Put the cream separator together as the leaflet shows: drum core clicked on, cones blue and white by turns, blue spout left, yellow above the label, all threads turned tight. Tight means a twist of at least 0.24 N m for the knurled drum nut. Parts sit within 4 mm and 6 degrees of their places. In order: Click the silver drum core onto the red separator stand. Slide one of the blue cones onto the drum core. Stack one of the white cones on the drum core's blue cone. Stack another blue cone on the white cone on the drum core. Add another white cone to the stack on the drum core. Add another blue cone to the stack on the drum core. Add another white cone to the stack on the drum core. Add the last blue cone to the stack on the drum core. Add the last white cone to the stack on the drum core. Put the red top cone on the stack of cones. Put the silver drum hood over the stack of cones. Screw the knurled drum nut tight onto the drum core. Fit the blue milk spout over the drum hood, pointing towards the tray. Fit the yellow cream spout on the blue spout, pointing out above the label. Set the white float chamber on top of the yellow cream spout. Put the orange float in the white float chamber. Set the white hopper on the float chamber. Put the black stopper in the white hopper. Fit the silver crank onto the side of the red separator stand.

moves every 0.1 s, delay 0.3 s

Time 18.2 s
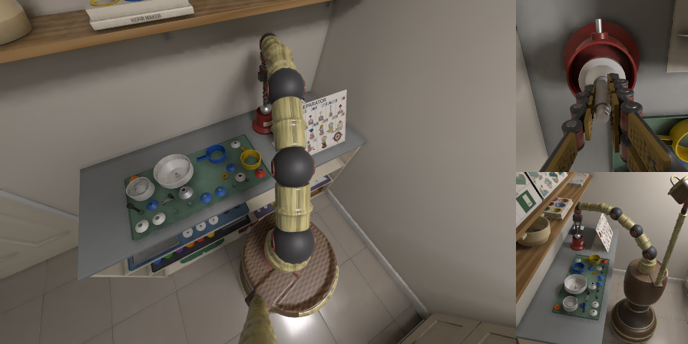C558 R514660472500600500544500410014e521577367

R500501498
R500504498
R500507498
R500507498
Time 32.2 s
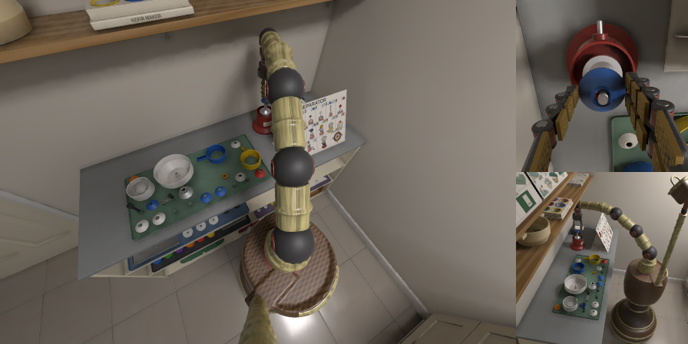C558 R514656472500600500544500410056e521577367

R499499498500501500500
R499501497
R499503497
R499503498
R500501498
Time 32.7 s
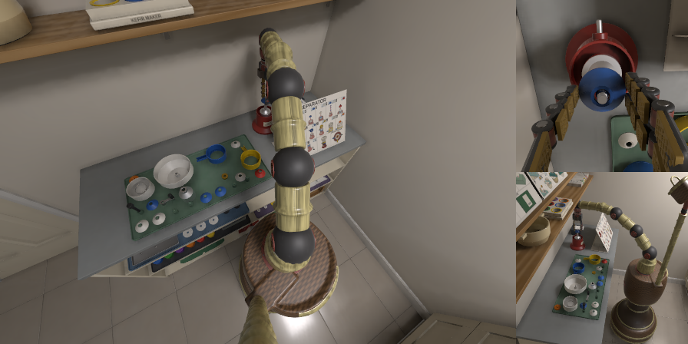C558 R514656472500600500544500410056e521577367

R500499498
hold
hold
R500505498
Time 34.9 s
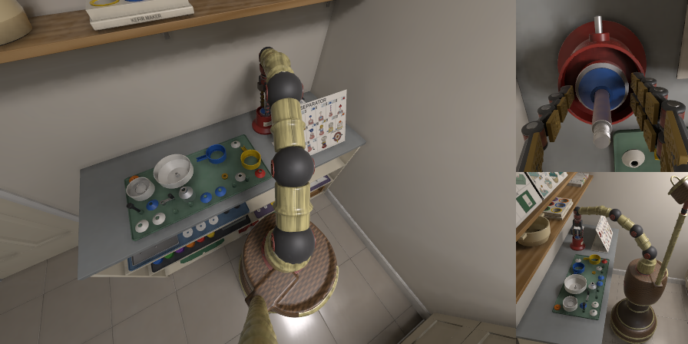C558 R514673472500600500544500410070e521581369

R494486494500507500500
R489492490500511500500
R481498481500515500500
R475500475500517500500
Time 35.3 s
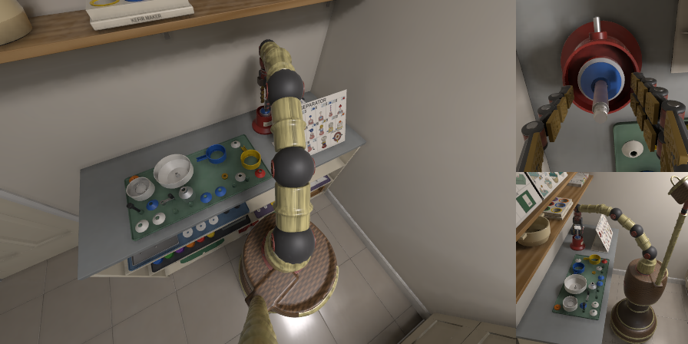C558 R513665472500600500541500409070e521578368

R470503470500518500500
R467506469500519500500
R466510468500519500500
R465512468499519500500
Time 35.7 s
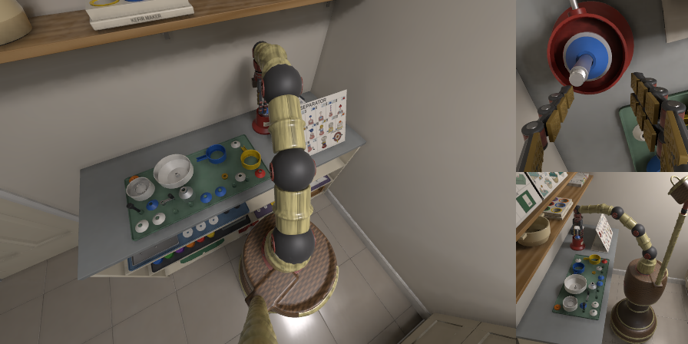C558 R505665464500600500520500402070e518572362

R465514467499518500500
R466516467500518500500
R466518467500519501500
R467520468500519501500
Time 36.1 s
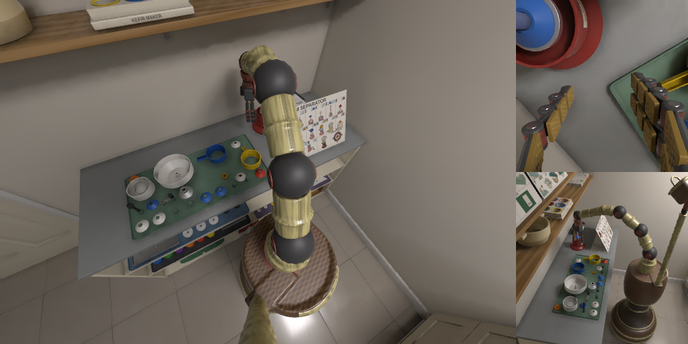C558 R490670452500600500492500400070e512566355

R469523470499518501500
R472525474499518500500
R479525480500516500500
R486524486500513501500
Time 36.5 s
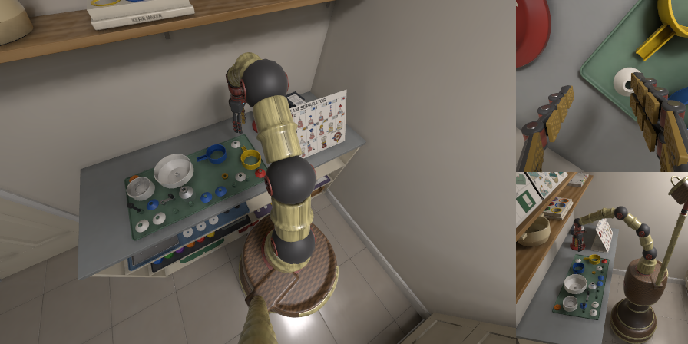C558 R476679439500600501465501406070e506563349

R494519492500508501500
R498515497500504501500
R500507499
R501501499500500500500
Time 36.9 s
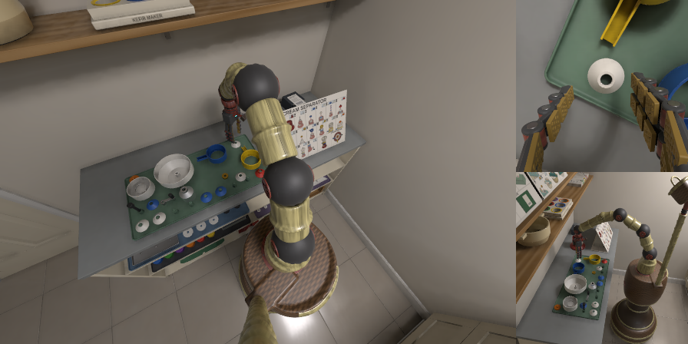C558 R468690432500600500446500416070e501565348

hold
R500498498
R500500498
R499505498
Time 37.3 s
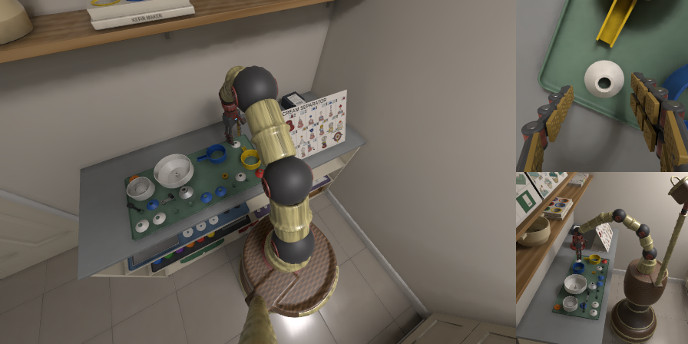C558 R468693432500600500444500417070e500567349

R499511497
R499517497
R499520497
R500517498
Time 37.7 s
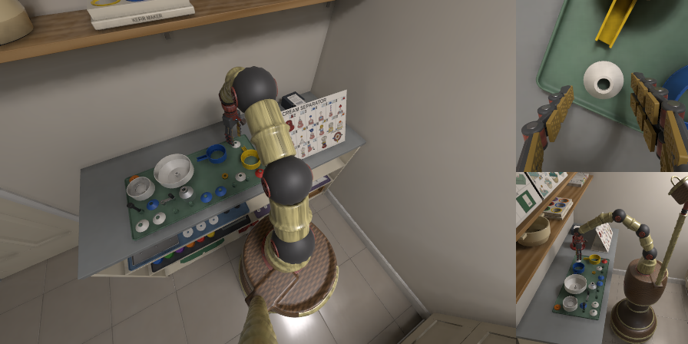C558 R468695432500600500444500417070e500567349

R500511499
R500504499
hold
R500500498500500500490
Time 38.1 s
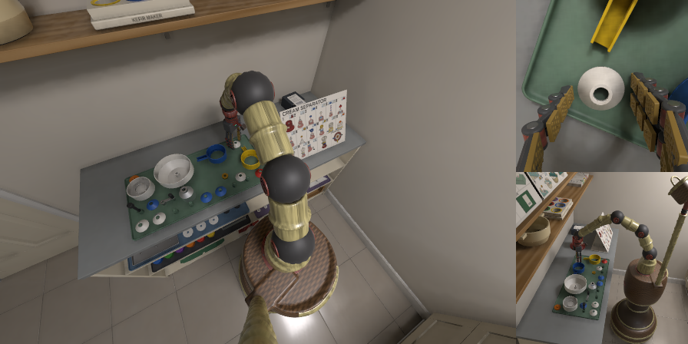C558 R468703431500600500444500417070e499571352

R500500498500500500490
R500500498500500500490
hold
R500501499500500500483
R501501499
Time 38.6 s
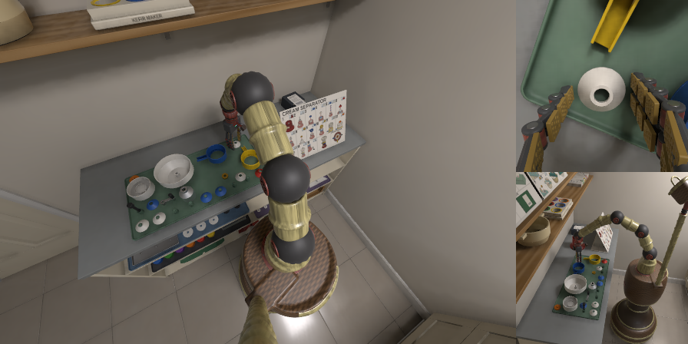C558 R467703431500600500444500417070e498571352

hold
hold
hold
hold
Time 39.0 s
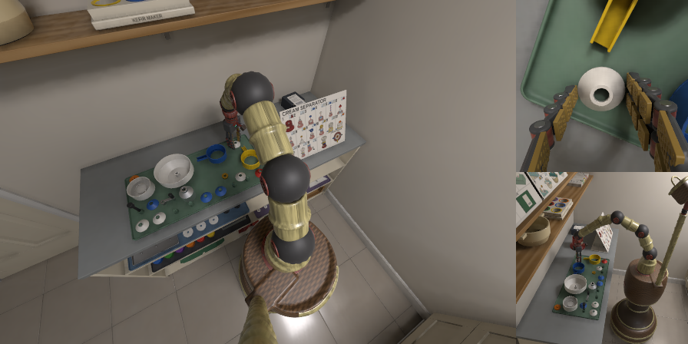C558 R467703432500600500444500417058e498571353

R500501498500500500493
R500501498500500500504
hold
hold
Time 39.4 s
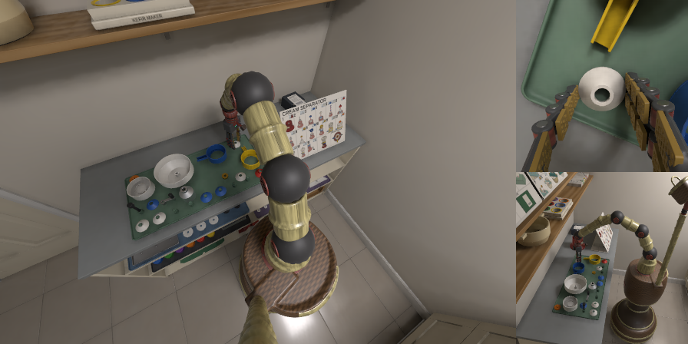C558 R467703432500600500444500417056e498571353

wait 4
R501493499500499500500
R502483500500497500500
R507467505500493500500
R513456509500488500500
R518452516500485500500
R522454520500484500500
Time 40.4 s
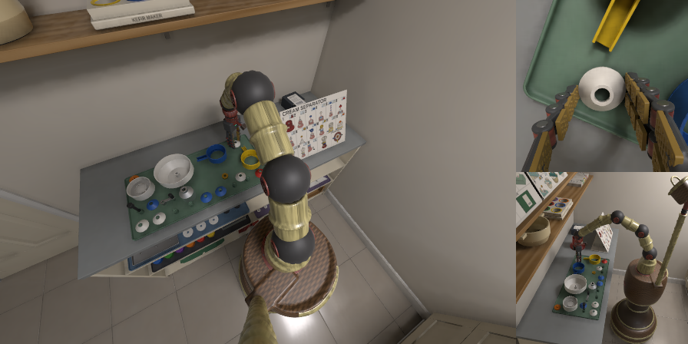C558 R468700431500600500446500416056e499570351

R525456523500484500500
R528459524500485499500
R529460525500485499500
R529461526500484499500
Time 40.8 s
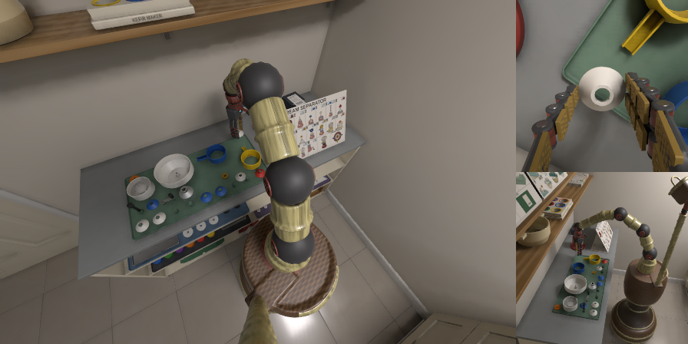C558 R475682438499600500464500407056e504564349

R530463526500484500500
R531464527501484500500
R532466528501483500500
R532468528501482499500
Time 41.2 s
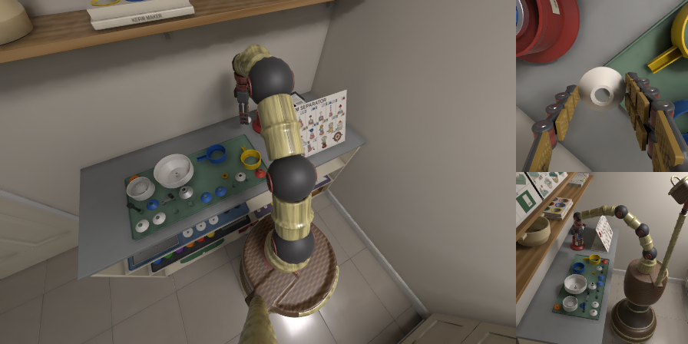C558 R487666448500600500486500401056e510563351

R532473528500482499500
R531478527500483500500
R526486522500484500500
R521493517501485500500
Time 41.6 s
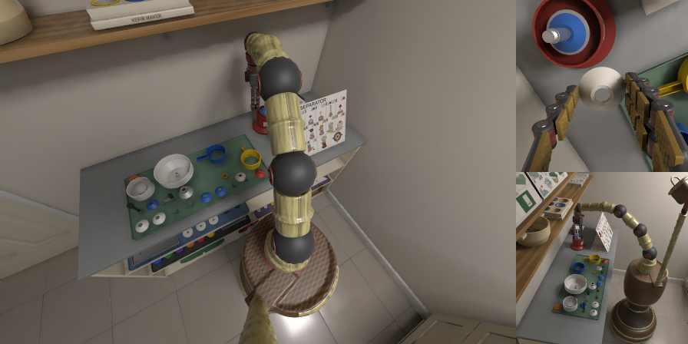C558 R500652460500600500511500401056e515566357

R513501511501488500500
R508506506501490500500
R503512502501494499500
R501514500501497499500
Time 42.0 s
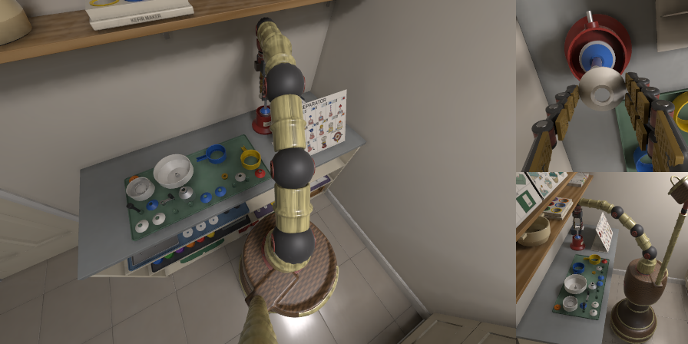C558 R511646470500600499534500406056e520573365

R500514498
R500512498
R500508498
hold
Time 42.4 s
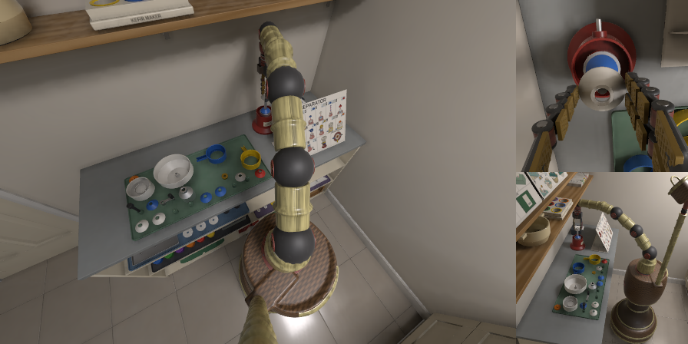C558 R513651472500600500543500410056e521576367

hold
hold
R500500498
R500502498500499501500
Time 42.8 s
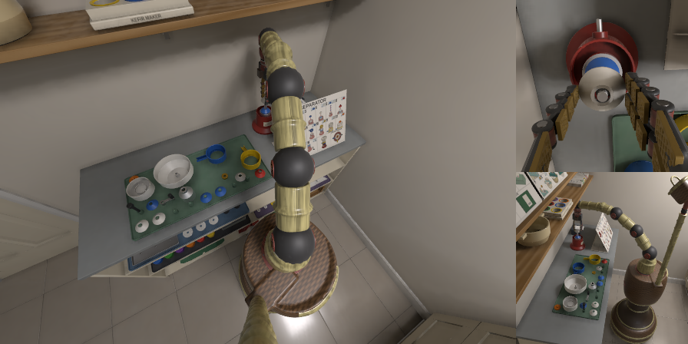C558 R513655472500600500543500410056e521576367

R500504498
R500503498500500500500
hold
hold
R500498498
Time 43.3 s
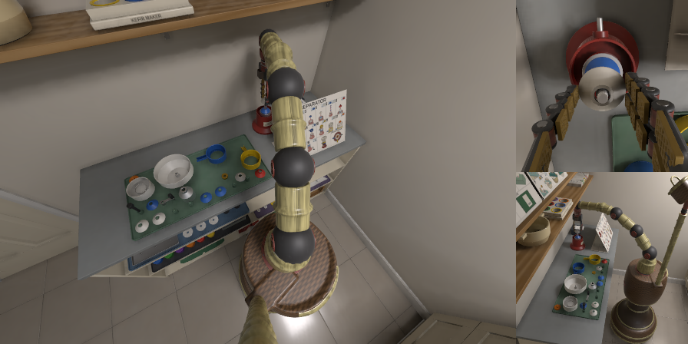C558 R513657472499600500544500410056e521577367

hold
R500499498
R500504498
R500511498
R500518498
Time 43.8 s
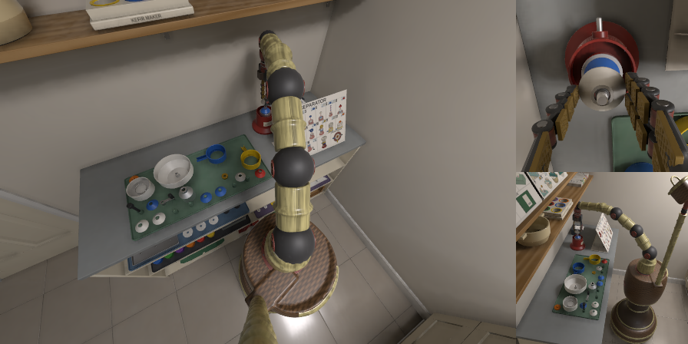C558 R513658472500600500544500410056e521577367

R500521498
R500519498
R500515498
R500511498
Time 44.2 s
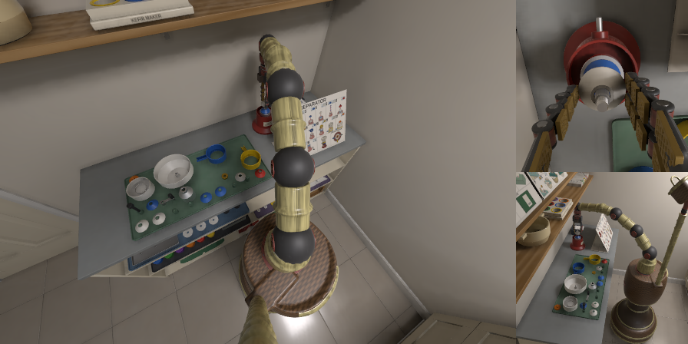C558 R513662472500600500544500410056e521578368

R500508498500500500513
R500504498
hold
hold
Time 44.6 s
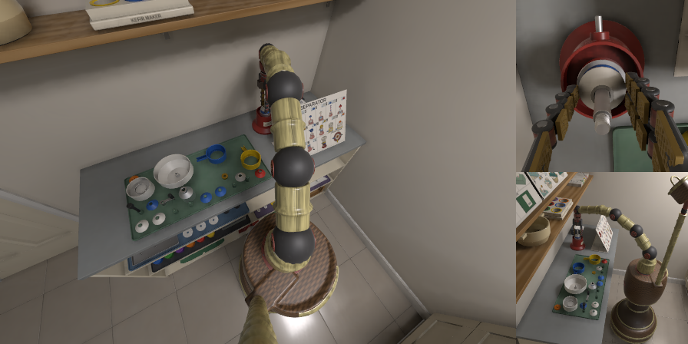C558 R513670472500600500544500410056e521580368

hold
hold
hold
hold
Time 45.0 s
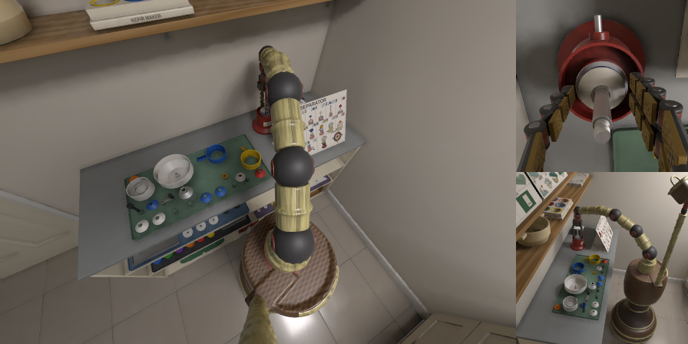C558 R513672472500600500544500410070e521580369

R500489499
R500480498
R499476496
R497480492
R491487481
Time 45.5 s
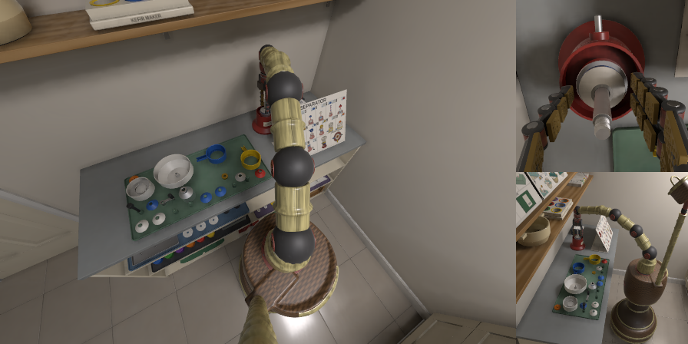C558 R513669472500600500544500410069e521580368

R485494468
R479498456
R477501450
R476503447
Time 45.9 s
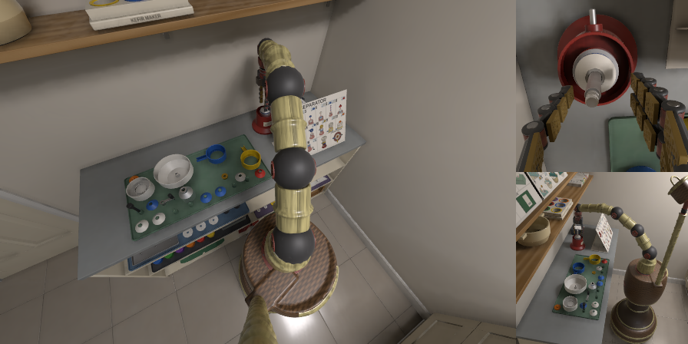C558 R511663467500600500544500410069e520575365

R476505447
R475506448
R475506448
R475506448
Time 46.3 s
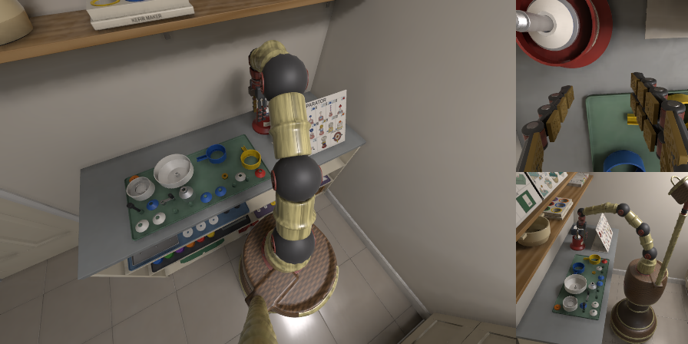C558 R501665447500600501544501410069e517561351

R476507448
R476507448
R476507448
R475507448
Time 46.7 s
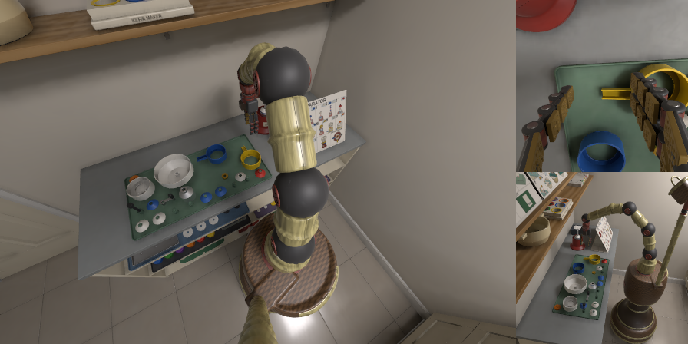C558 R491668426500600501544501410069e513552336

R475508448
R475509448
R476509448
R476510448
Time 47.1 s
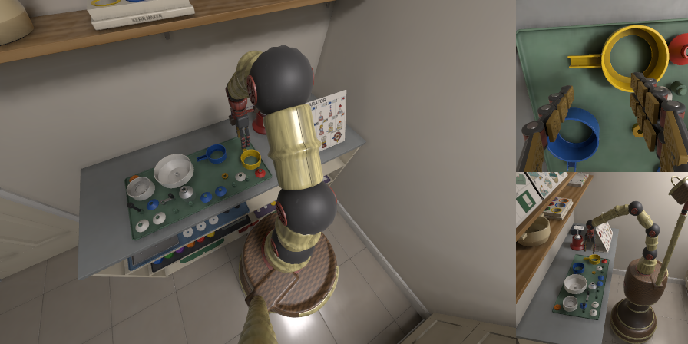C558 R480672405500600501544501410069e511546324

R477511449
R477512449
R476513450
R476514450
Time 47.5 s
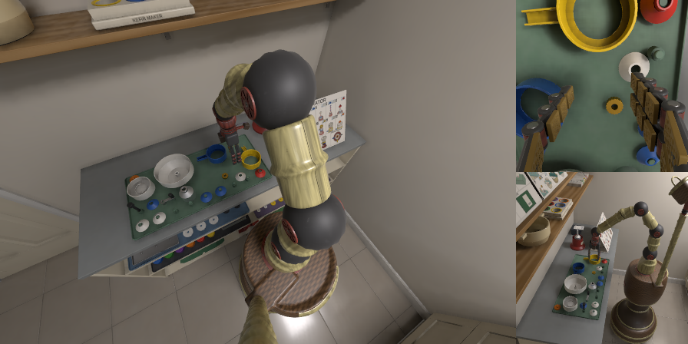C558 R470677384500600501544500410069e509543313

R478516451
R480518456
R483519463
R489518477
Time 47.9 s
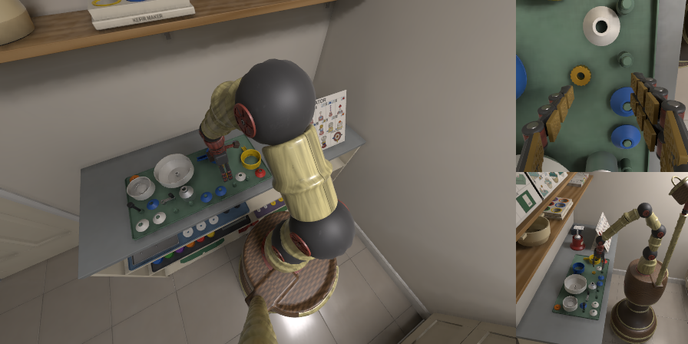C558 R459683364501600501544500410069e507542304

R496515490
R500509498
hold
hold
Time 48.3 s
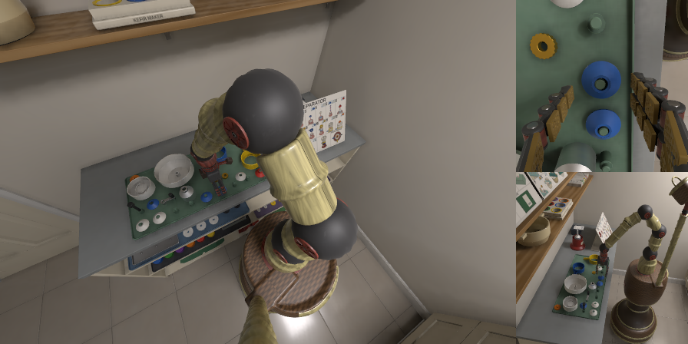C558 R453691351501600501544500410069e503543302

hold
hold
hold
R501499502
